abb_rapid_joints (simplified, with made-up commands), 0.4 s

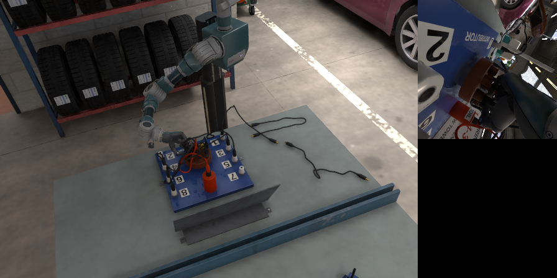R joints 141 133 -123 86 128 -75 -165, 356 -560 86, 95 -9 -28, 6 99 -12, 14, tips 17 27 106, 17 68 108, 6 44 73, -10 40 64, -21 40 58. Torso joints 707. Base. Camera 1401 -1193 1283, -59 44 -68, 66 75 -9
MoveAbsJ [140.8,132.6,-122.7,85.5,127.7,-74.9,-164.8], v10, fine, tool0;
g_MoveTo 14.2;
Set_thumb [16.9,26.5,106.2];
Set_index [17.2,67.6,107.7];
Set_middle [6.0,43.9,73.2];
Set_ring [-9.9,40.2,64.4];
Set_little [-21.4,39.9,58.4];
Set_torso [707.4];
Set_base [0.0,0.0,0.0];

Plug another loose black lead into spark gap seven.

MoveAbsJ [136.4,136.3,-116.8,89.3,128.2,-77.8,-163.8], v100, fine, tool0;
g_MoveTo 14.3;
Set_thumb [17.0,25.7,106.7];
Set_index [17.2,67.4,107.6];
Set_middle [6.0,43.8,74.5];
Set_ring [-9.9,39.9,65.8];
Set_little [-20.9,39.6,59.3];
Set_base [0.0,-0.1,0.0];
